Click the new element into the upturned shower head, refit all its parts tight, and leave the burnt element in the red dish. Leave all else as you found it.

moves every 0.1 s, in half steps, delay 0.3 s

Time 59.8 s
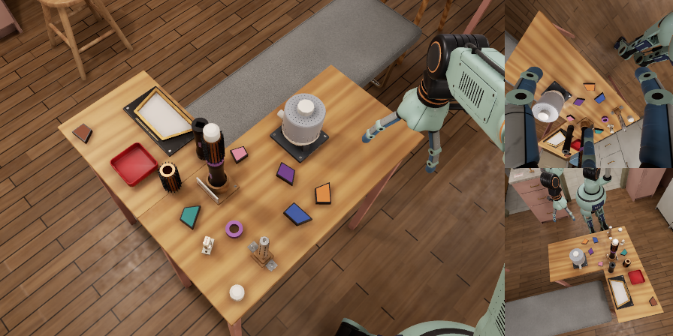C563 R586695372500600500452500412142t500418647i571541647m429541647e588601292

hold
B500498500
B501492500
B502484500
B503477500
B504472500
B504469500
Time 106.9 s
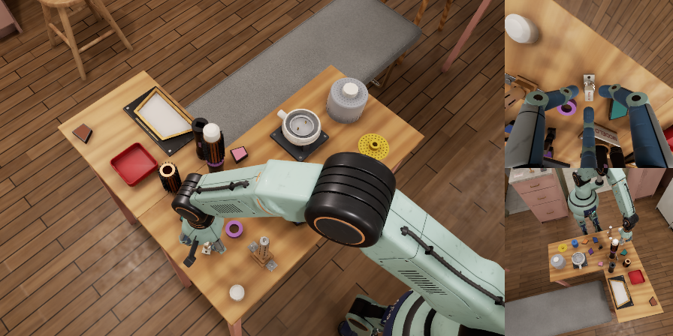C563 R478756334500600500428500569031t500476646i520511646m480512646e537635310

Rt500497501
hold
hold
hold
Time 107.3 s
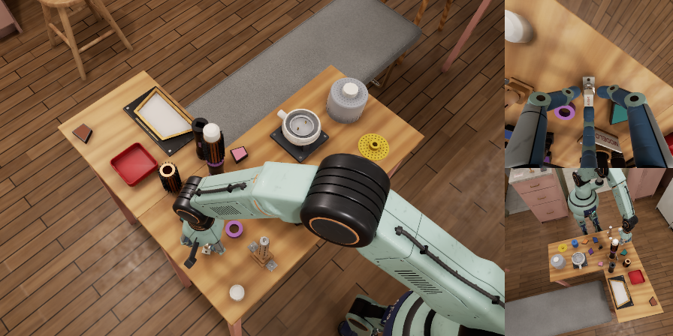C563 R478757334500600500428500569033t500475647i521512647m479512647e536636310

R501498498t500501500i499499500m501500500
R501494498t500504499i494496498m506497498
Rt500503500i498499500m502499500
Rt500505498i493496497m507496497
Rt500499500i500501500m499500500
Rt500499501i501501501m498500501
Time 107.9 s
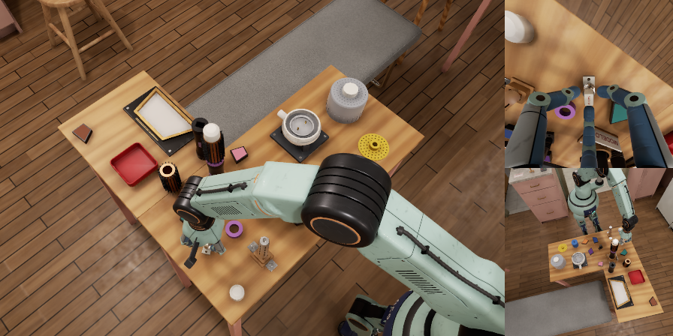C563 R478756334500600500428500569027t500478646i518510646m482511646e536635310

Rt500502502i498499502m501499502
Rt500503501i497498501
Rt500505500i495497500m504498500
Rt500506500i495497500m505497500
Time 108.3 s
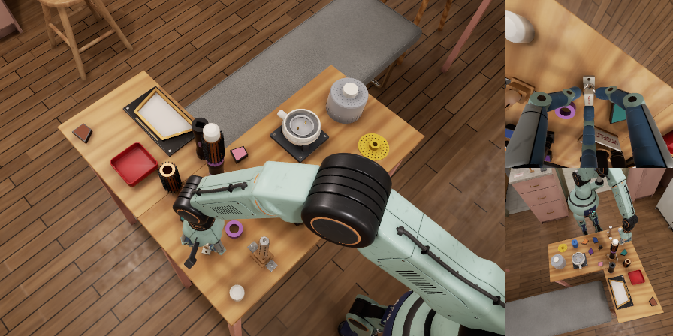C563 R478756334500600500428500569026t500478647i518510647m482510646e536635310

Rt500506500i495497500m505497500
Rt500502499i498499499m501500499
Rt500506496i491495494m508496495
Rt500511494i484491490m515491491
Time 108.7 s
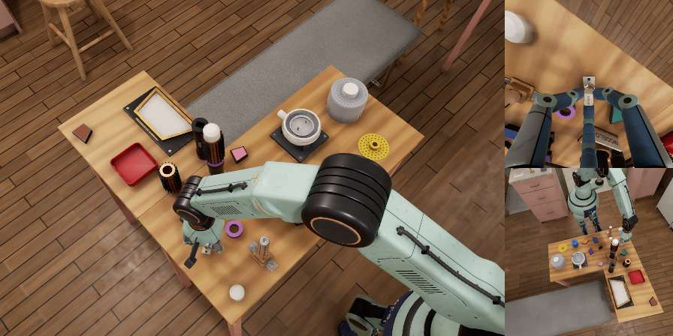C563 R478756334500600500428500569016t500484648i513508648m486508647e536635310

R500498500t500515492i480488487m519489488
R502482501i482489488
R508462503
R528442516500504500500m517491490
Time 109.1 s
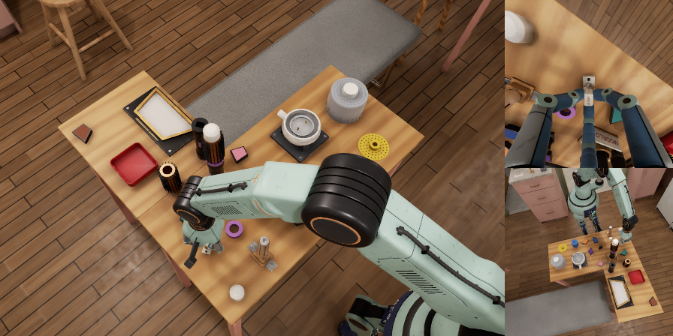C563 R478756334500600500428500569013t500485646i511507646m487507646e536635310

R550428534500506500500
R569432551500508500500
R581446562500510500500
R583458572498514499500
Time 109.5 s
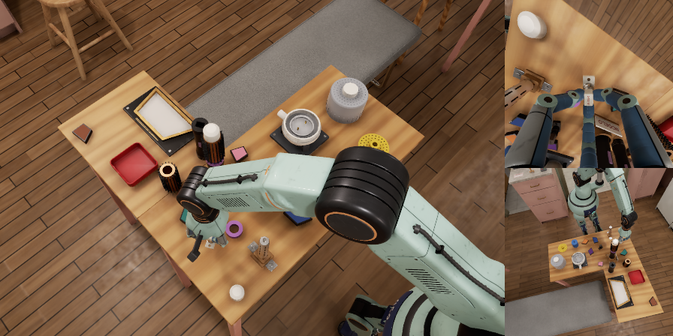C563 R486743339500600500430500571012t500485646i511507646m488507646e544626310

R582464576498518499500
R580470582501520498500
R579474587501524498500
R575478589501526498500
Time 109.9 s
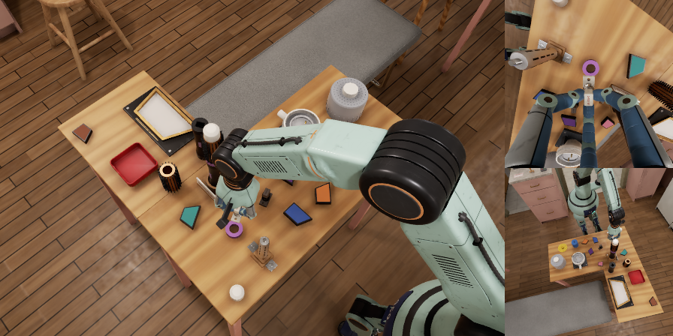C563 R501735352499600499437500578012t500485646i511507646m488507646e556617314

R570480592501526498500
R568486595501526498500i483488489
R564490597500524500500
R558492601500522500500
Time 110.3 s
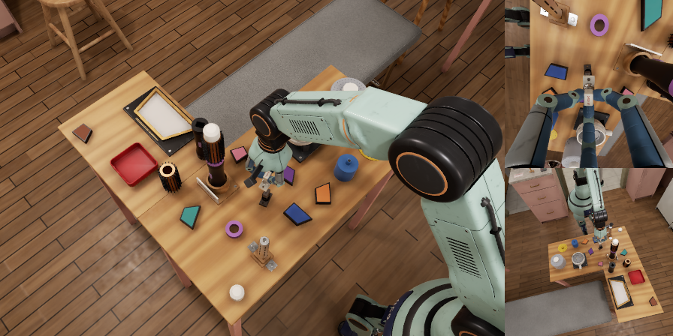C563 R518730372499600500453500588012t500485646i511507646m488507646e565615321

R558496605501518498500
R552502606501514498500
R546508607501512498500
R535520593501510498500
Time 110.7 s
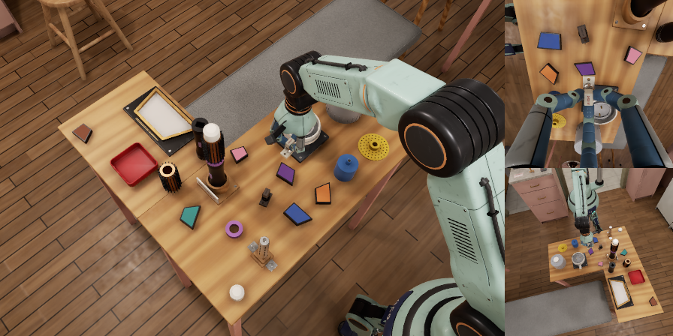C563 R533728397499600500469500595012t500485646i512507646m488507646e570620332

R526528574503508500500
R513530543
R505526516
R500516503500500500500
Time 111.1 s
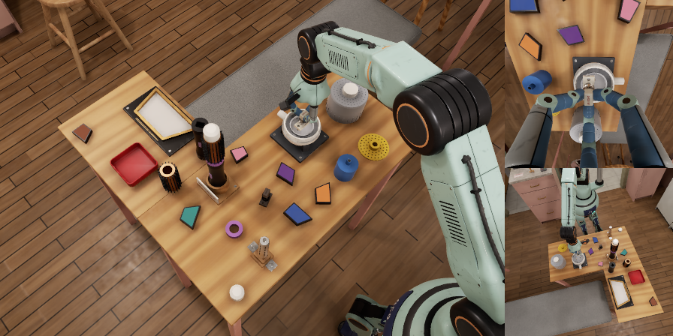C563 R539731415500600499475500597012t500485646i512507646m488507646e572631344

R500506500
hold
hold
hold
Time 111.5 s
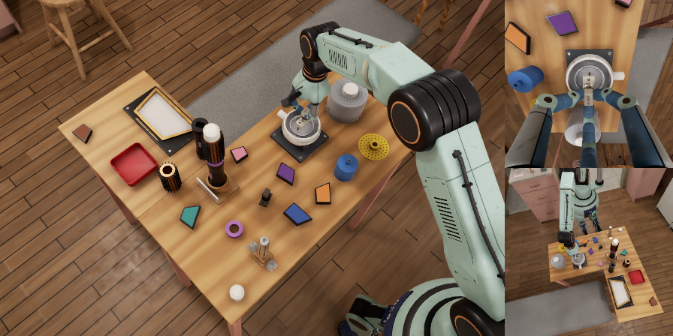C563 R540735417500600500476500597012t500485646i512507646m488507646e572634347

R499502502
R499506502499500502500
R499508502497500500500
R500510503497502500500
R499516502
R500520500
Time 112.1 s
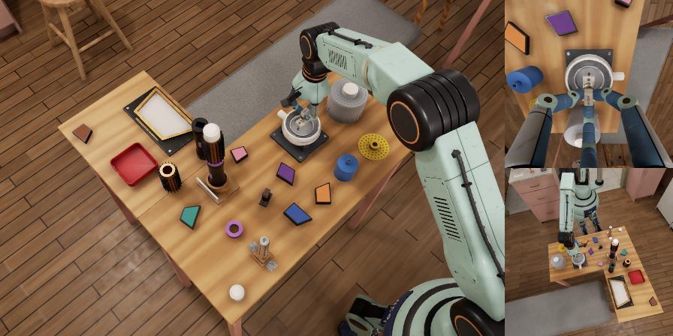C563 R540736417499600499476501597012t500485646i512507646m488507646e571635348

R500520500
R500518500
R500514500
R500508500
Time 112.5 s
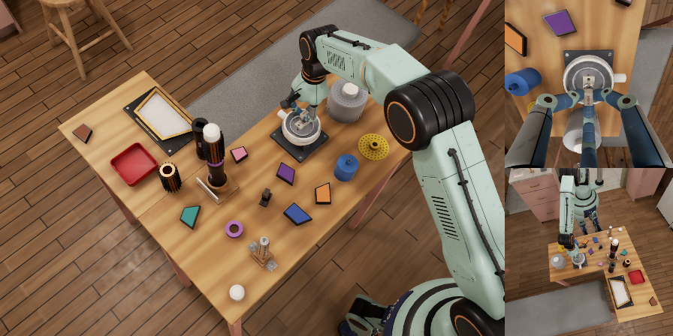C563 R540740417499600498477502597012t500485646i512507646m488507646e571637349

hold
R502506501
hold
hold
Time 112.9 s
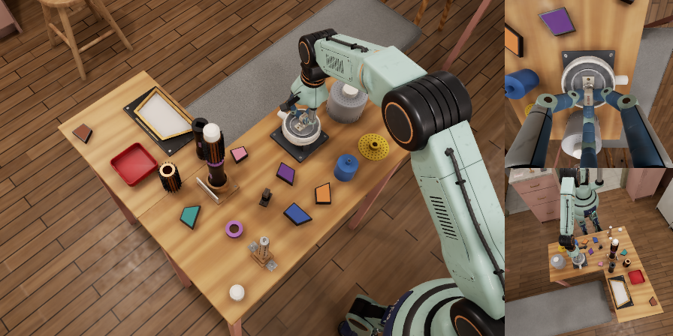C563 R540741417499600498477502597012t500485646i512507646m488507646e571638349

R500510500t500517491i480486486m519490488
R500514500t500521488i474483480m524487483
R502518501t500522487i474483479m525487482
R502522501
R503524500
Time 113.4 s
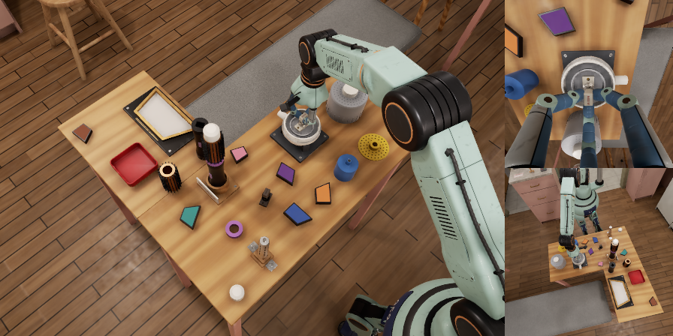C563 R539742417499600498477501597012t500485646i512506646m488506645e571638349

Ri472485479m525486481
R502516501
R502506501
R502500501
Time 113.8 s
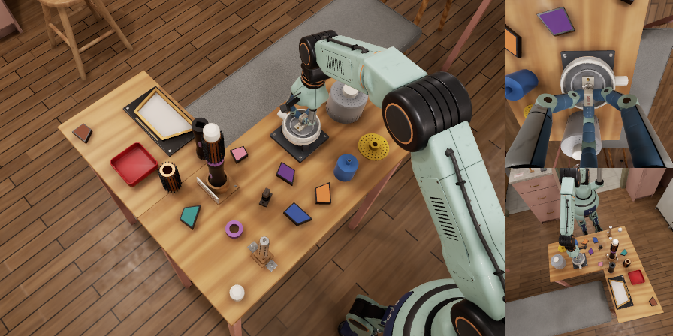C563 R539742417498600499477501597011t500486645i512506646m489506645e571638350

R502496501
R502494501
hold
R500494503
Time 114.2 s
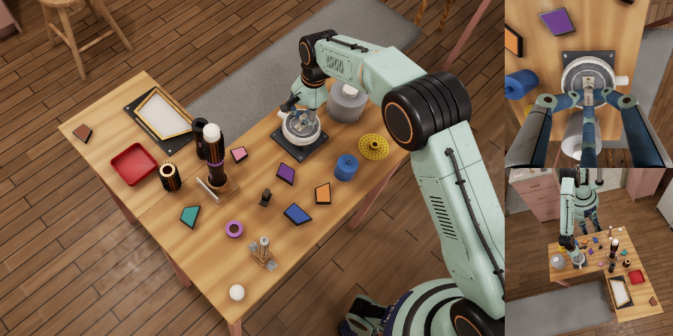C563 R540742417499600498477502597011t500486646i512507646m489506645e571638349

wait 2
R502494501500498500500t500511494i485491491m513492492
R502494501500496500500t500501500i499500500m501500500
R500494503500494500500t500498500i502501500m498501500
R500494500t500496500i504502500m497502500
R500488500t500490499i510506499m491506500
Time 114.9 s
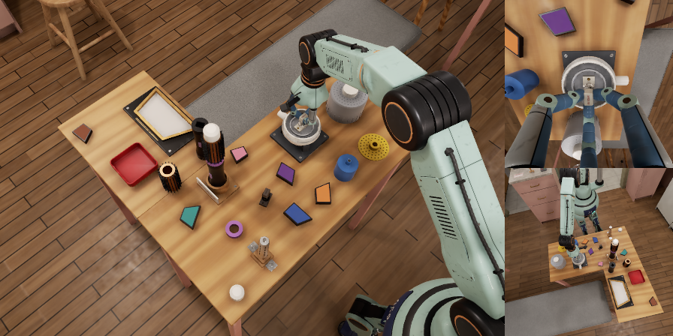C563 R540742417499600498475502597013t500485646i512507646m488506645e571638349

R502476497500498500500t500476500i520512500m480512501
R518456483500494500500t500476500i522513500m478513501
R537444463501486498500m483510501
R563462438501474498500t500494500i508505500
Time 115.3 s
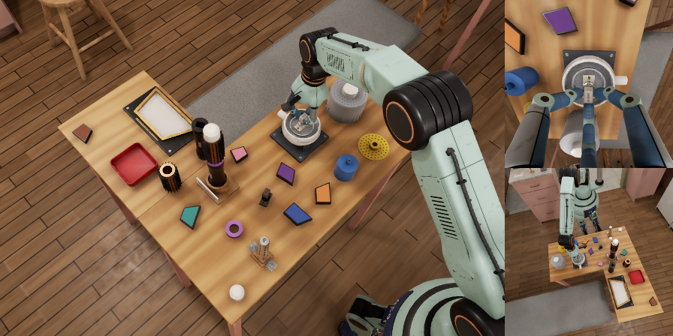C563 R540739417499600498473502596027t500477646i519510646m483510645e571636349

R580492420501464498500
R586518415501456498500m498501500
R585534416501454498500
R571548431500464500500
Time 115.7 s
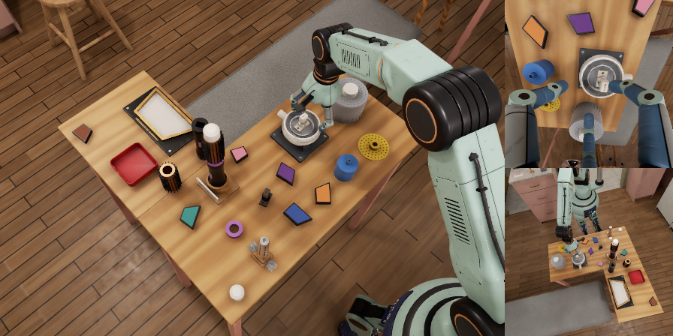C563 R550731407500600499459501591070t500456646i537522646m463521647e578621339

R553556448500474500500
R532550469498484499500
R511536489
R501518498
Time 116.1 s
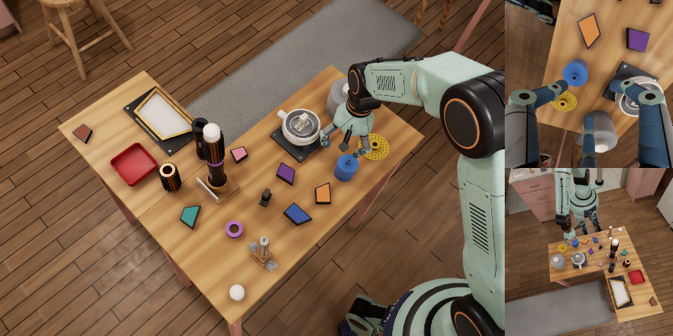C563 R567740391499600500434499575071t500456646i538522646m462522647e583615334

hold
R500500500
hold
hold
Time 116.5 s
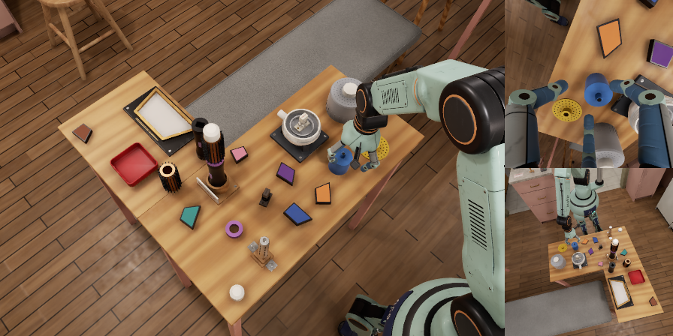C563 R569746388500600500431500572071t500456646i538522646m462522647e583617336

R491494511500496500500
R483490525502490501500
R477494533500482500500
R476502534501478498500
